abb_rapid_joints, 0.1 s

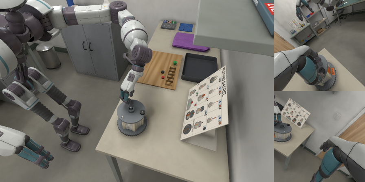R joints 26 66 36 129 73 -98 23, 515 -496 340, 0 0 -100, 100 0 0, 119, tips 21 -14 152, 30 130 154, 6 130 155. L joints 117 31 -97 90 118 -58 -51, 706 -44 173, -1 1 -100, 19 98 1, 26, tips 21 -36 152, 35 -83 154, 9 -81 154. Torso joints 444. Base. Camera 915 -585 844, -20 65 -73, 96 27 -2
T_ROB_R: MoveAbsJ [25.9,66.0,35.8,128.7,72.5,-98.1,23.0], vmax, fine, tool0;
T_ROB_R: g_MoveTo 119.0;
T_ROB_R: Set_thumb [21.3,-13.6,151.9];
T_ROB_R: Set_index [30.0,129.6,153.6];
T_ROB_R: Set_middle [5.7,130.3,154.5];
T_ROB_L: MoveAbsJ [117.3,30.5,-96.8,90.5,118.4,-58.2,-50.7], vmax, fine, tool0;
T_ROB_L: g_MoveTo 25.6;
T_ROB_L: Set_thumb [21.2,-36.0,152.2];
T_ROB_L: Set_index [35.0,-82.5,154.3];
T_ROB_L: Set_middle [9.2,-81.5,154.4];
Set_torso [443.6];
Set_base [0.0,0.0,0.0];

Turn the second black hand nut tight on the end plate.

T_ROB_R: MoveAbsJ [25.8,65.9,35.7,128.7,72.4,-98.1,22.9], vmax, fine, tool0;
T_ROB_R: Set_index [30.0,129.5,153.6];
T_ROB_R: Set_middle [5.7,130.2,154.5];
T_ROB_L: MoveAbsJ [121.9,33.5,-102.5,97.9,109.2,-45.8,-26.8], vmax, fine, tool0;
T_ROB_L: g_MoveTo 31.8;
T_ROB_L: Set_thumb [21.2,-31.6,153.3];
T_ROB_L: Set_index [34.0,-84.2,154.6];
T_ROB_L: Set_middle [9.2,-84.0,154.0];
Set_base [0.1,-0.1,0.0];
